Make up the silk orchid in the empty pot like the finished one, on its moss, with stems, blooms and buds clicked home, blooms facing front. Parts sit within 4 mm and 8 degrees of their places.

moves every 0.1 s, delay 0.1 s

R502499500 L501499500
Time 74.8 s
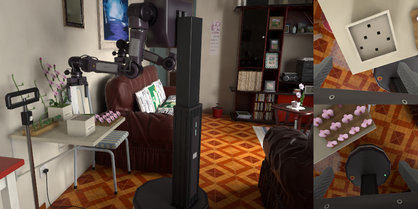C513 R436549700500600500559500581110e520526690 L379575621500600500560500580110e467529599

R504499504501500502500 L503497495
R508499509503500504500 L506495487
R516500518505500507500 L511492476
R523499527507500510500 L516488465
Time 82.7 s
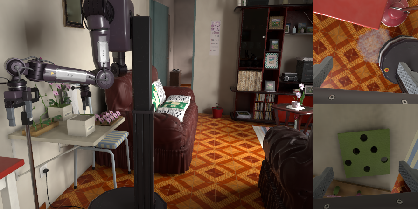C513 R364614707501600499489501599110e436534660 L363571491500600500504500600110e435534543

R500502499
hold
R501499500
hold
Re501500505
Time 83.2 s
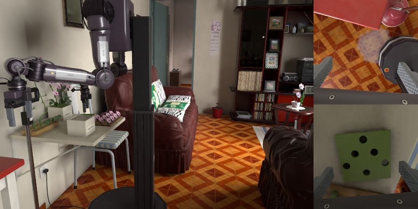C513 R364616707500600500489500599110e436534660 L363571491500600500504500600110e435534543

R500499500e503499513
Re504498518
Re503497520
Re502496521
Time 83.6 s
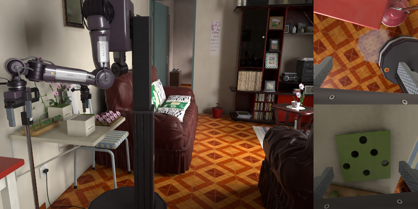C513 R364616707500600500489500599110e438533667 L363571491500600500504500600110e435534543

Re501495523
Re500494525
Re499493527
Re498491529
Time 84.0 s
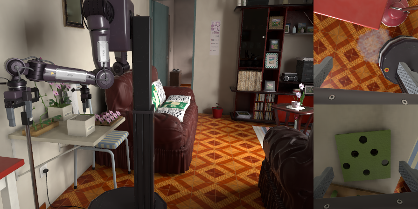C513 R364616707500600500488500599110e438530678 L363571491500600500504500600110e435534543

Re498489530
Re496487531
R500499499e495484531
Re493483530
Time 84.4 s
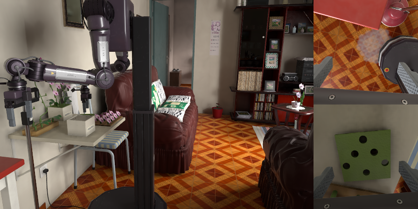C513 R364616707500600500489500599110e437525691 L363571491500600500504500600110e435534543

Re492481529
Re494486521
R501499500
hold
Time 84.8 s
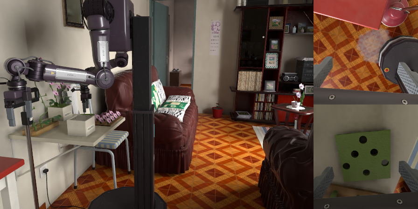C513 R364616707501600500489500599110e435519699 L363571491500600500504500600110e435534543

hold
R500507499500499501500
R499516498
R500520498
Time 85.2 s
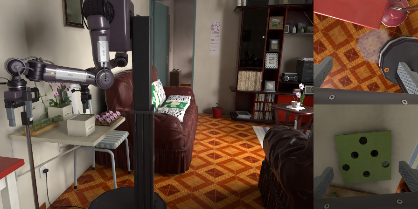C513 R364619706500600500488500599110e434520698 L363571491500600500504500600110e435534543

R500518499
R500515500
R501512500
R502506499
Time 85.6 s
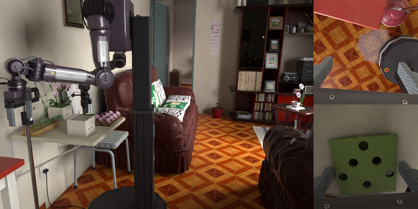C513 R363627706500600500488500599110e431521697 L363571491500600500504500600110e435534543

R501501499
hold
R501499500500500500496
hold
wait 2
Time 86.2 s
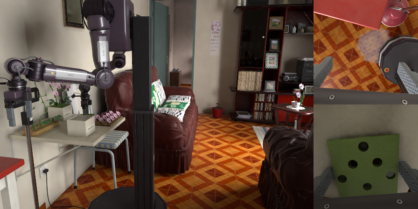C513 R363627706500600500488500599110e431521696 L363571491500600500504500600110e435534543

hold
R501499499501500500496
hold
hold
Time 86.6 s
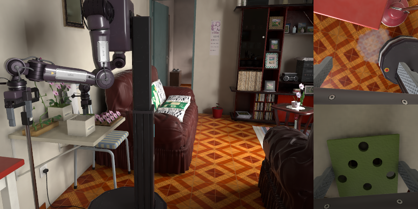C513 R363627706500600501488499599107e431521696 L363571491500600500504500600110e435534543

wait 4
R500500499
hold
hold
R501500499500500500500
hold
R501498499
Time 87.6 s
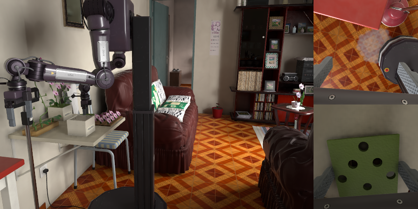C513 R363627706500600500488500599107e431521696 L363571491500600500504500600110e435534543

R501492499
R501483498
R504475487500501500500
R507471474500503500500
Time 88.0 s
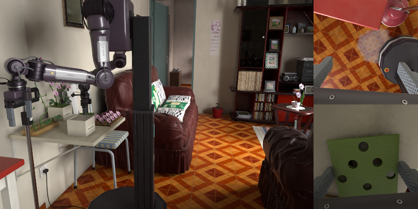C513 R363622705500600500488500599107e435521697 L363571491500600500504500600110e435534543

R509471463500504500500e518503496 L501500499
R511475455500505500500
R512479451499505500500
R512480450499506500500
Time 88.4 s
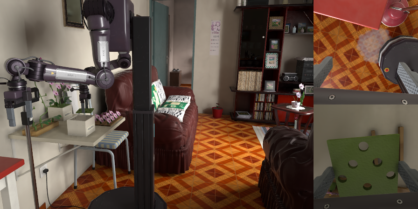C513 R367611688499600501495499600107e444523693 L363571491500600500504500600110e435534543

R511482450500506500500
R511483450500506500500
R511484450500506500500
R512485449500506499500
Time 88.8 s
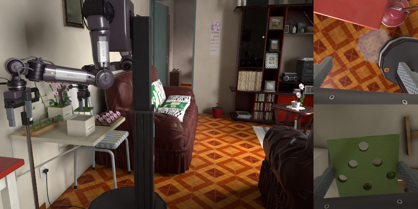C513 R372603666499600500504500600107e448528682 L363571491500600500504500600110e435534543

R512485449499506499500e510513452
R511486449499506500500e516508452
R511489449500506500500e513503469
R510493450500505500500
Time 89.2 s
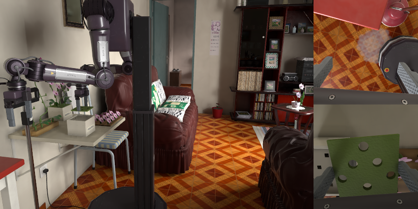C513 R377596643500600500514500599107e454531664 L363571491500600500504500600110e435534543

R507503461500504500500
R505514474499503500500
R503520487499502500500
R501519497
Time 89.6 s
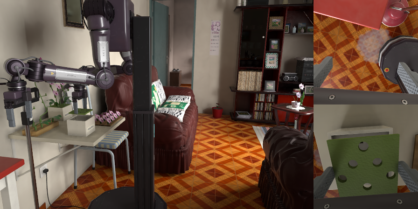C513 R379599627500600500519500598107e449531671 L363571491500600500504500600110e435534543

R501511501
hold
R501500501
R501500501
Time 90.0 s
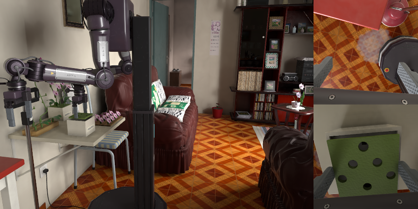C513 R380603627500600500520500598107e447530675 L363571491500600500504500600110e435534543

hold
R500502501
R500504501
R500505502500501500500
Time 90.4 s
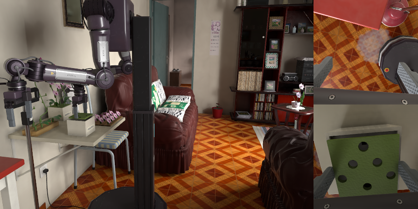C513 R379604627500600500520500598107e446530675 L363571491500600500504500600110e435534543

R500505502
R500504500
R501504500
hold
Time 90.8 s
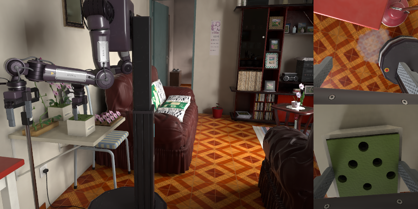C513 R379606627500600500521500598107e445530677 L363571491500600500504500600110e435534543

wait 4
R501500501
hold
hold
R501500501500500500510
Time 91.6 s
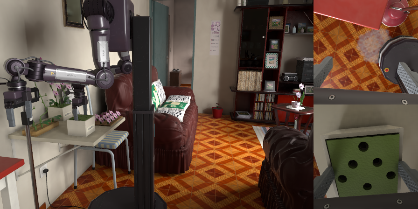C513 R379607627500600500521500598107e445530677 L363571491500600500504500600110e435534543

hold
hold
hold
hold
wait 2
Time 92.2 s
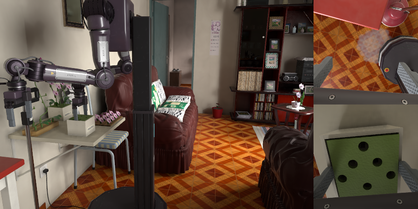C513 R379607628500600500521500598110e445530677 L363571491500600500504500600110e435534543

R500492500
R500483500
R500476500500500501500
R497473503501500502460
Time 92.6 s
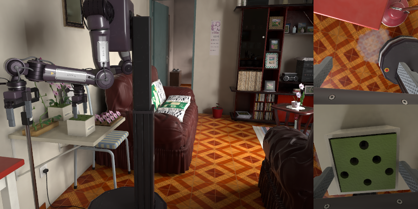C513 R379601628499600500521500598110e449531672 L363571491500600500504500600110e435534543

R485474512501500504460
R473477520501500506460
R463484526502500508460
R458490529503500510460e472498530
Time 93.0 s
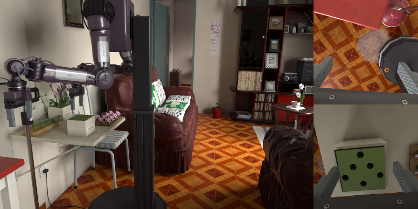C513 R368591635491600502521500598075e448532668 L363571491500600500504500600110e435534543

R456495530503500511474
R456499529502500511500
R457504528501500511500
R459508527501500510500
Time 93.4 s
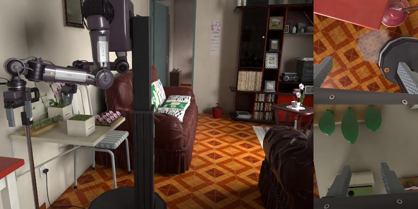C513 R348591648475597505521500598049e435527687 L363571491500600500504500600110e435534543

R463515523502500508500
R470521517501500506500
R481521510
R491517504
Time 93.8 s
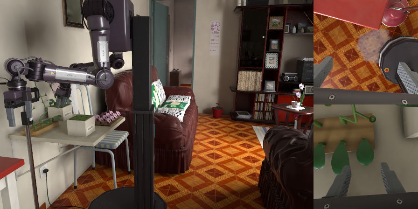C513 R334599656467594507521500598049e426522694 L363571491500600500504500600110e435534543

R498510500
R501503499500500501500
hold
hold
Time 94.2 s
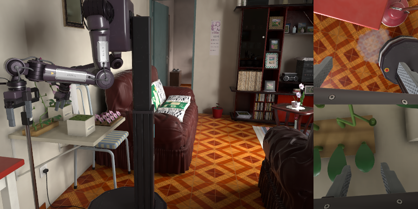C513 R333601656466594507521500598049e425522694 L363571491500600500504500600110e435534543

R499505500
R496512499
R495516499
R494516500500500500500
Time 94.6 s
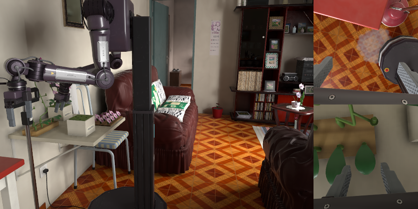C513 R332606656466594507521500598049e423523692 L363571491500600500504500600110e435534543

R496514501
R497511501
R498510501
R498509500
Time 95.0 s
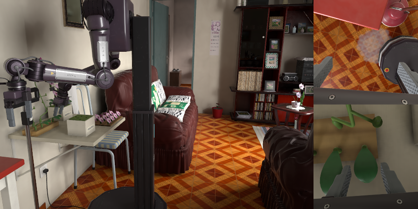C513 R330612656467594507521500598049e420523690 L363571491500600500504500600110e435534543

hold
hold
R501499500
R501500501500499500497
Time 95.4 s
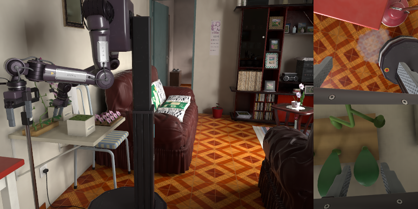C513 R329613656466594507521500598049e420523689 L363571491500600500504500600110e435534543

R501500501500499500496
R500499500500500500500
hold
hold
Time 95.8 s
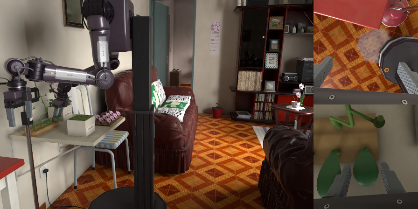C513 R329613656467594507520500598045e419523689 L363571491500600500504500600110e435534543

R501499500500500500497
hold
R501499500500500500497
hold
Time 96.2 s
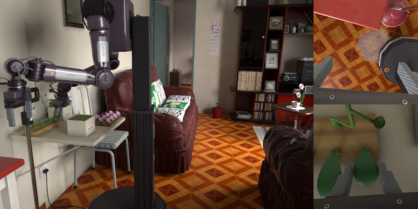C513 R329613656467594507520500598040e419523689 L363571491500600500504500600110e435534543

R501499500500500500497
hold
R501500500500500500497
hold
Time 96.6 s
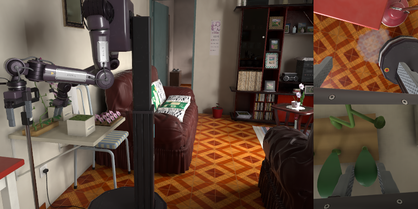C513 R329613656467594507520500598037e419523689 L363571491500600500504500600110e435534543

R501500500500500500497
hold
hold
R501500500500500500497
R501500500500500500508
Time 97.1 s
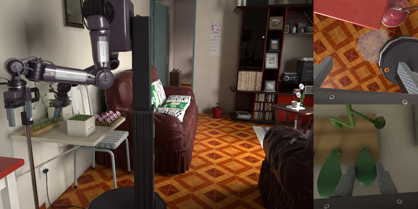C513 R329613656467594507520500598034e419523689 L363571491500600500504500600110e435534543

R501500500500500500508
hold
R501499500500500500508
hold
R501499500500500501508
R501499500500500501508
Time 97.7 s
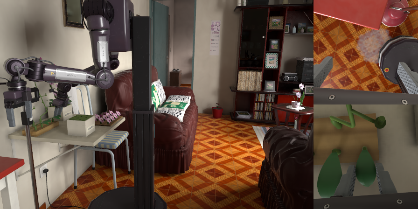C513 R329613656466594507520500598033e420523689 L363571491500600500504500600110e435534543

hold
hold
R501492500
R501484500e500497505
R502479501
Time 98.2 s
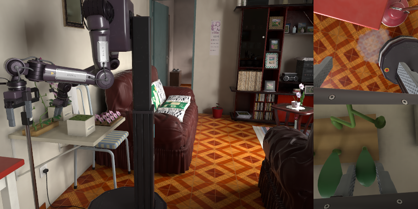C513 R329611656466594507520500598033e420523691 L363571491500600500504500600110e435534543

R504476499
R515471493
R527466488500500499500
R537468483
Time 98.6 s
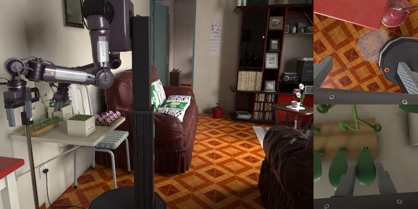C513 R333599654466594507520500598033e427522693 L363571491500600500504500600110e435534543

R543473480
R546478479
R547482478
R548484477e517492512
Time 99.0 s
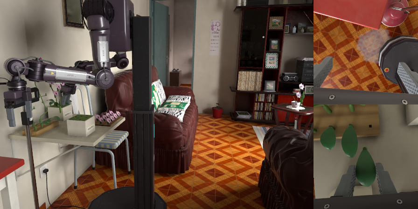C513 R352588645467594507520500598033e439521697 L363571491500600500504500600110e435534543

R548486477e509488516
R548488477e500485519
R548490476e487483521
R547494477499500500500e471482517
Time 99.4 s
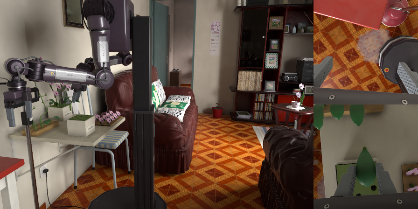C513 R373582634467594507520500598033e438514706 L363571491500600500504500600110e435534543

R546498478499500499500e460486511
R541507480e455492501
R536516483e455496492
R524521490e465498490
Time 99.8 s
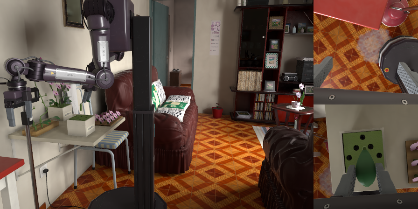C513 R391583626467594507520500598033e417509707 L363571491500600500504500600110e435534543

R511521496
R505515499
hold
hold
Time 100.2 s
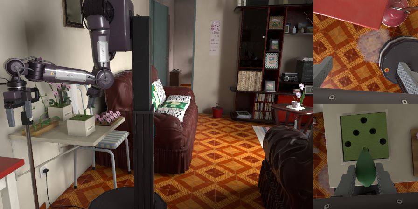C513 R396590624467594507520500598033e411509705 L363571491500600500504500600110e435534543

hold
R501500500
R501502500
R501504500
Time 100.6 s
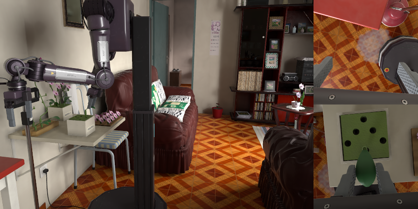C513 R396590624468594506520500598033e411509705 L363571491500600500504500600110e435534543

R501505500500499499500
R501505500
R502505501
R501505500
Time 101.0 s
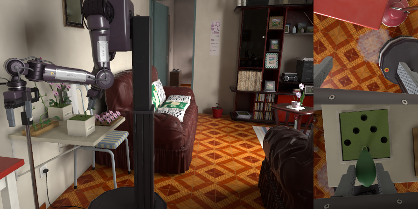C513 R396592624469595506519500598033e411509704 L363571491500600500504500600110e435534543

R501505500
R501505500
R501505500
R501505500
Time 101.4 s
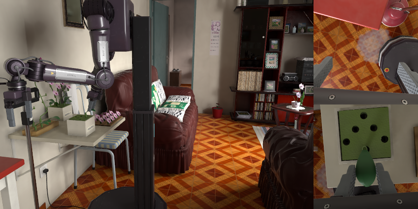C513 R396595624468595506519500598033e409509703 L363571491500600500504500600110e435534543

R501505501
R501505501
R501505500
R501504500
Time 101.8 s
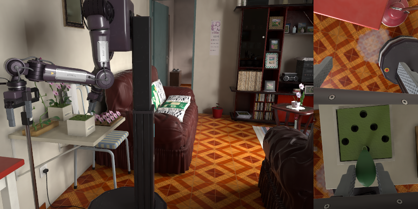C513 R396597624468595506519500598033e408510702 L363571491500600500504500600110e435534543

R501503501
hold
R500501501
hold
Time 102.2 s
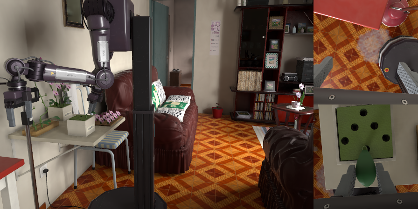C513 R396598624468595506519500598033e408509702 L363571491500600500504500600110e435534543

R501500500
hold
hold
hold
R501500501500500500516
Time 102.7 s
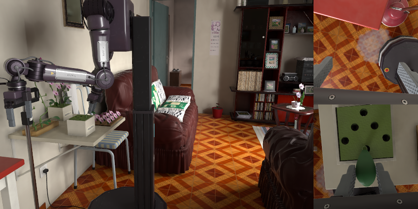C513 R396598623468595506519500598033e408510702 L363571491500600500504500600110e435534543

hold
hold
hold
hold
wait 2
